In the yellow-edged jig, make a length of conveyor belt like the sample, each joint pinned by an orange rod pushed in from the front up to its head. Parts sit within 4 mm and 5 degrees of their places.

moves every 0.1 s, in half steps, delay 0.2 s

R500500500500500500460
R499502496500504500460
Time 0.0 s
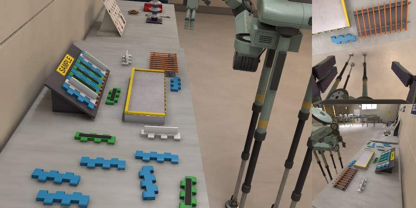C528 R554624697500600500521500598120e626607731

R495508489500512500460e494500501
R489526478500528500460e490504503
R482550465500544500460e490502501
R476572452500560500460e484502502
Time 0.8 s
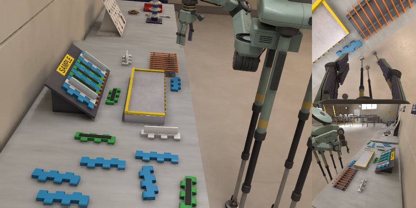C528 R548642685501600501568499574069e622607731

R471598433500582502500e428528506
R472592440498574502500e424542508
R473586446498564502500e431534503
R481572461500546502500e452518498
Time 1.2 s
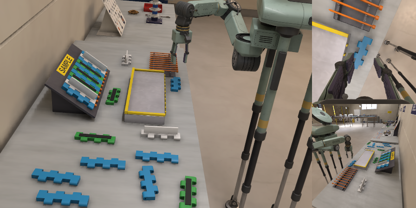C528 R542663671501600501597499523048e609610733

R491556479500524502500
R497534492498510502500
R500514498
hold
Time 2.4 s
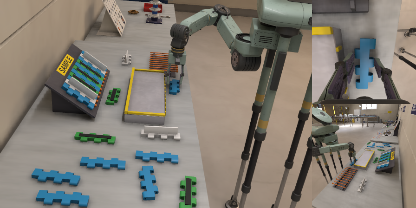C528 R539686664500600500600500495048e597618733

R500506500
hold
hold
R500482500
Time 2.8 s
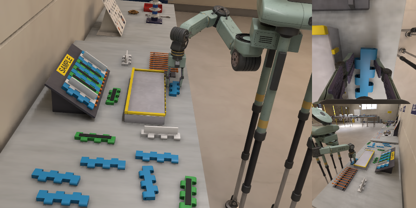C528 R539688664500600500600500495048e596620734

R500462500
R500442502
R500440502
R500466500
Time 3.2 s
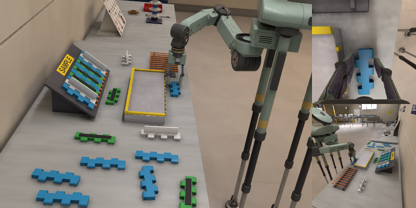C528 R539683664500600500600500495048e597618734

R500498500
R500510500
hold
hold
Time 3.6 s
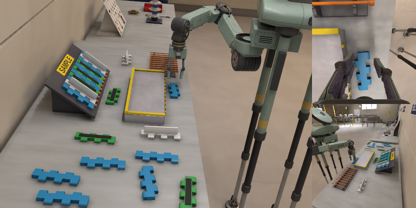C528 R539677664500600500600500495048e598615733

hold
R500482500
R500464500502502500500
R500460498502516500500e492500499
R501464494500536500500e490502499
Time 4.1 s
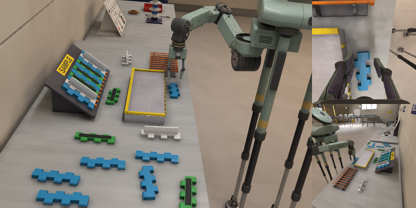C528 R539676664500600500600500495048e598615733

R499480492498556500500e493496495
R499494490500570498500e490496497
R500500488500576498500e486502498
R500500488500578500500e488504498
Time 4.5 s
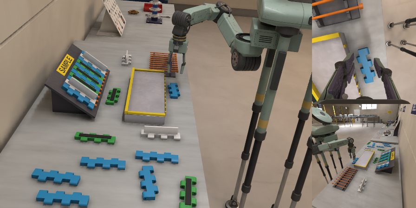C528 R539669663500600500595500470048e597614732

R501500490500578500500e492502499
R501500490500578500500e490504499
R500502488500578500500e493490495
R500502488500578500500e490498497
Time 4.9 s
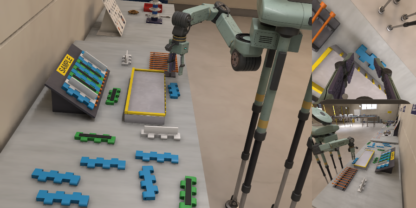C528 R539669661500600500564500423048e595614731

R500500488500580500500e492496497
R499500490500578500500e488508498
R499500490500580500500e490500497
R500502488500578500500e486506498
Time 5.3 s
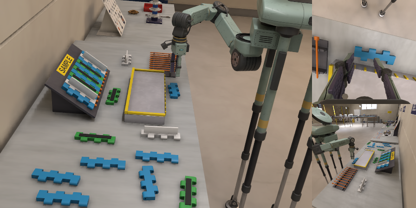C528 R539669658500600500512500401048e593613731

R502502488500580500500e492496497
R502502488500578500500e488506498
R501500490500578500500e490500497
R500500488500578500500e486508498
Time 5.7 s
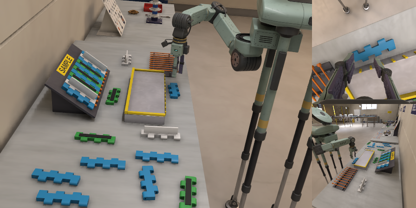C528 R539670656500600500455500411048e590614730

R500502488500580500500e491496495
R500506488500578500500e491498495
R499516490500574500500e490502499
R499526490500568500500e494498499
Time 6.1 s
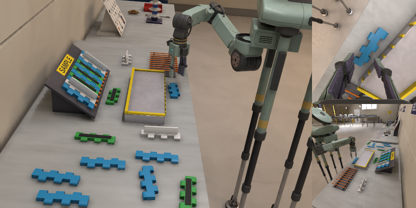C528 R539670653500600500413500450048e588614729

R501534494500544500500
R502536498500516500500
R500524500
R500508500
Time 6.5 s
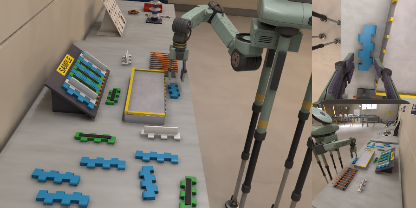C528 R539675651500600500400500494048e586613728

R500500500
hold
R500502500
R500510500
R500522500
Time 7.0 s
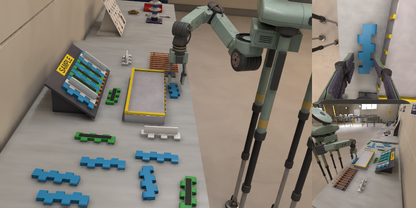C528 R539678651500600500400500495048e586614729

R500534498
R500542498
R500536500
R500528500
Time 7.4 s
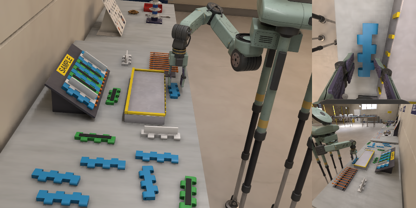C528 R539682651500600500400500495048e585616729

R502516500
hold
hold
hold
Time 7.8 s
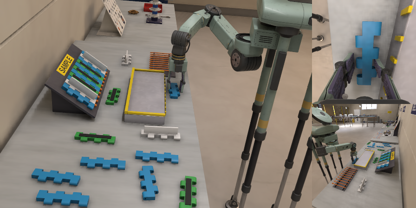C528 R539689651500600500400500495048e584618729

R500500500500500500479
hold
hold
hold
hold
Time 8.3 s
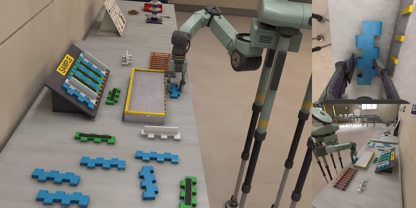C528 R539689651500600500400500495045e584618729

hold
hold
hold
R498482500
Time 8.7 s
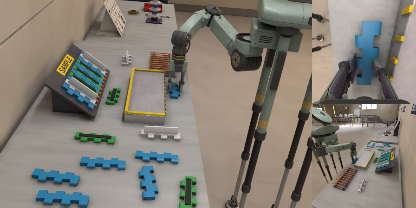C528 R539689651500600500400500495037e584618729

R498460500e506490499
R500436500e510482497
R500422502500498500500e513476496
R487426506500486500500
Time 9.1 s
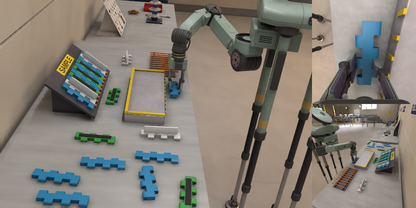C528 R539685651500600500400500495037e585617729

R474442513500470500500
R459464523500452500500
R449480531500438500500
R443488535500430500500
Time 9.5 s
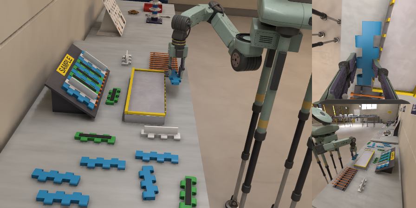C528 R536670653500600500401500485037e586614728

R443490535502430500500
R443490533502432502500
R443488535500430502500e485504494
R443488535500430502500e487498492
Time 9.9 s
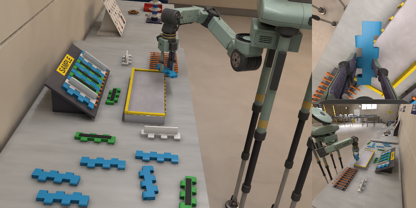C528 R525666660501600499420500440037e581620729

R443488535502430502500e481504491
R445490533502432502500e484490488
R449494531502438500500e485488488
R463512523500452502500e487506494
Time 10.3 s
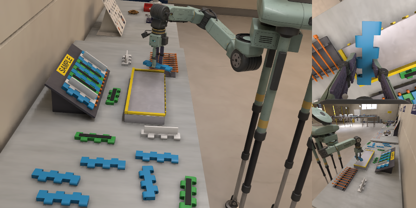C528 R513664667500600499460500408037e577622727

R476534513500470502500e492524503
R489544507500486502500
R496540501500496500500
R500524500
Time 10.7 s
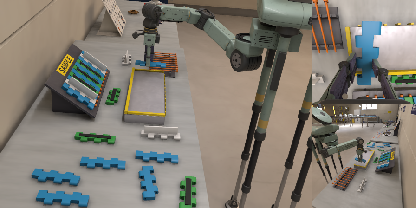C528 R504666672500600500495500400037e575623726

hold
hold
hold
R500512500
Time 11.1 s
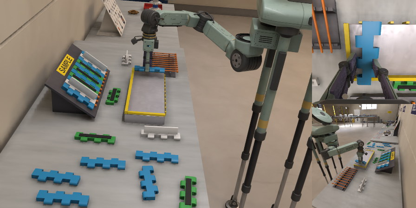C528 R504672672500600500497500400037e574626727

R500526500
R498530500
R496526499
R498514500
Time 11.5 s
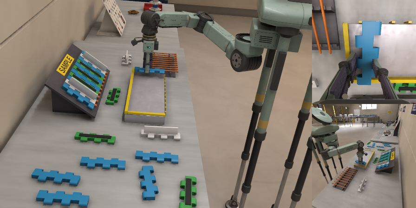C528 R504675672500600500497500400037e574627727

R498504502500500502500
hold
hold
R498500500500500500510
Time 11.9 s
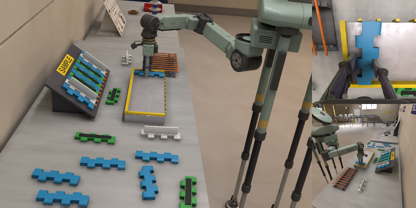C528 R504678672500600500497500400037e574629728

R498500500500500500504
hold
hold
hold
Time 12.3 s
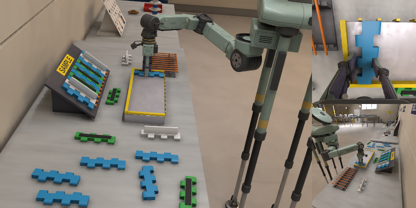C528 R503678672500600500498500400041e574629728

hold
R500484500
R500466500
R500448500
R499438504502502500500
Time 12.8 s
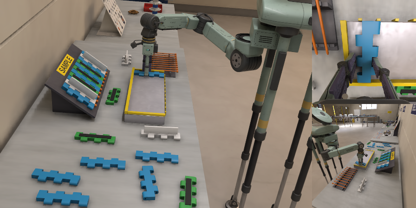C528 R503676673500600500497500400041e574628727

R493448519502512500500
R485466536500524500500
R476488557500538500500
R468500574500550500500
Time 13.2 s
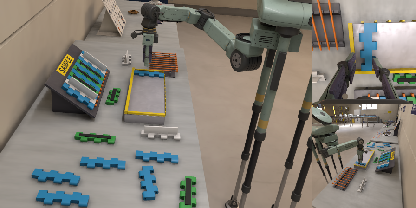C528 R502665675500600500491500400041e575622726

R461508592500560500500
R456510603500568500500
R453510609500572500500
R453508609502572500500
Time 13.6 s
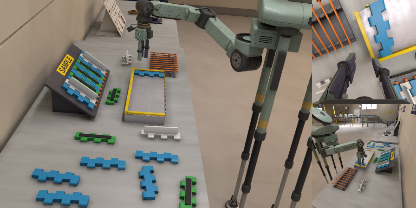C528 R495665692500600500454500411041e577621727

R452508613502574500500
R453510609502572502500
R456510603502568502500
R459510595502564502500
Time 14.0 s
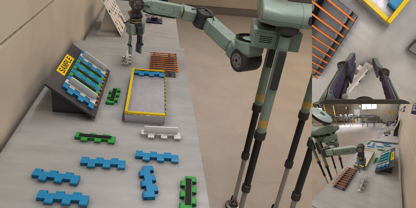C528 R485666716501600499415501448041e574621725

R465512578502554500500
R474516561502542500500
R483524536504524503500
R489530519504510503500
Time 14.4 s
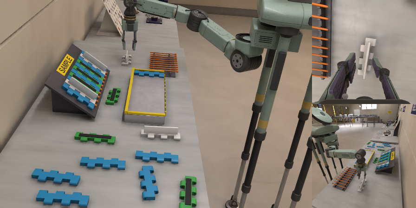C528 R477669735501600499401501489041e566623720

R495522505
R498510500500500500500
hold
hold
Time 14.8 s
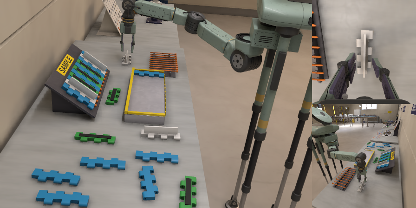C528 R476674738500600500400500497041e563626719

R498508500500500500481
R498520502500502500500
R500534502
R500542502
R500538500
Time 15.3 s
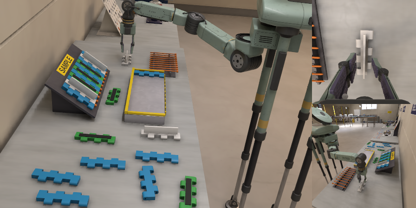C528 R475676738500600500400500497034e563627719

R500528500
R500514500
hold
hold
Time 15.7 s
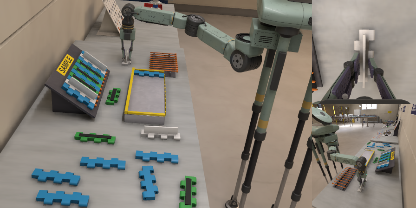C528 R475683739500600500400500498022e563630721

hold
R500500500502500500478
hold
hold
hold
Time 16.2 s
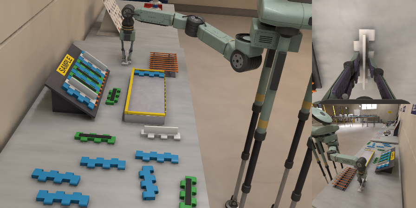C528 R475684739500600500400500498021e564631721

hold
hold
hold
hold
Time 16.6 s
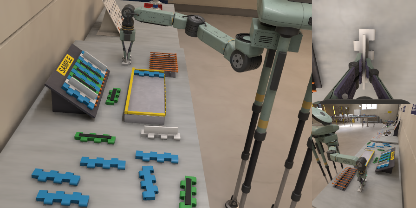C528 R475684739500600501400500498006e564631721

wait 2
R500482500
R500464500
R503446496500498502500
R505438491500496500500
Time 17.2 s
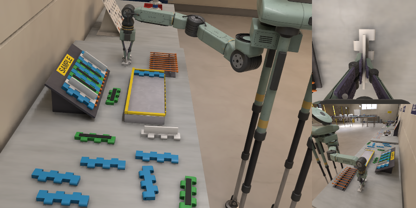C528 R475683739500600501400500498005e564630721

R512450473500486500500
R517466450500474500500
R528482425500460500500e535494525
R537486406498450498500e537494523
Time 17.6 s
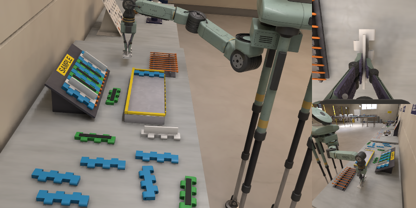C528 R477671736500600501400500493005e565624720

R542486395498442498500e534492519
R544486383498438498500
R547486379498436500500
R546486381498436498500
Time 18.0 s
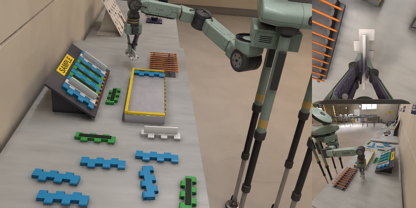C528 R484668717499600501409500459005e573622725

R546486383498436498500
R545486377498436498500
R545486379498436498500
R544486381498436498500
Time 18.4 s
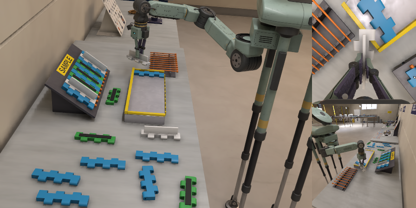C528 R493665692499600501437500422005e576620726

R541488394498444498500
R535490408498452498500
R525502433498464500500
R516516454498476500500
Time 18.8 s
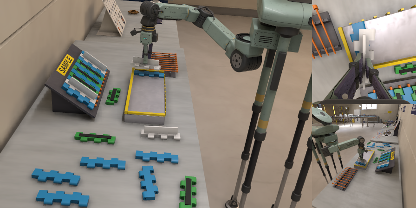C528 R503662668499600501477501403005e572619723

R509528477498488500500
R503532492e493526505
R500522498e497520506
hold
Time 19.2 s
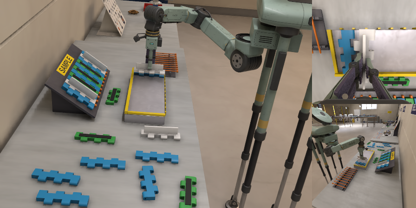C528 R507665657499600500496500400005e568620721

R500500500
hold
R500502500
R500514500
R498526502
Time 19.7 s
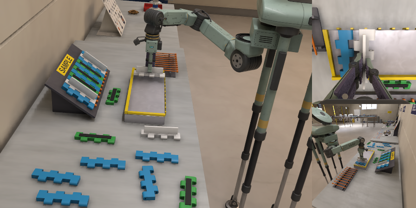C528 R507668657499600500497500400005e568623722

R497528504
R497520508500498500500
R499510520
R500502532
